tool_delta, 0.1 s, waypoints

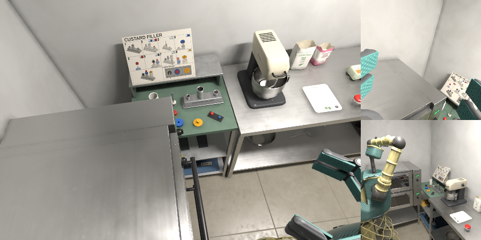R 164 361 106, -80 10 59, 60 7 80, 112. Base. Camera 1213, -6 83 56, 100 8 0

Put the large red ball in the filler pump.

R500500500500500500501 B510500507
